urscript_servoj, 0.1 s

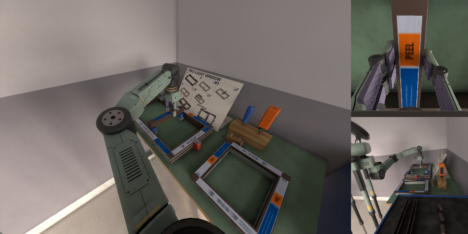R joints -60 102 83 70 -99 -100 19, 787 247 89, 1 0 -100, -50 -86 0, 35. Torso joints 613. Base. Camera 238 29 506, 75 27 -61, 33 -94 0
servoj([-1.0429, 1.7842, 1.4446, 1.2191, -1.7308, -1.7517, 0.3240])
rq_move(180)
set_torso([0.613])
set_base([0.000, 0.000, 0.0000])

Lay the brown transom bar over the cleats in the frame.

servoj([-1.0399, 1.7763, 1.4479, 1.2192, -1.7267, -1.7507, 0.3181])
rq_move(255)
